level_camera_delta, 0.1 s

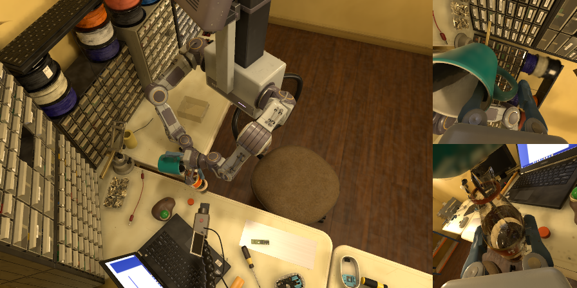R -124 1142 533, 24 21 -95, -91 39 -15, 58. L -201 976 548, -96 18 21, -18 -98 4, 41. Base. Camera 1282, -2 85 53, 100 2 0

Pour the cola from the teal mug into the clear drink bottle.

R500499500500500500494 L501499500500500502491
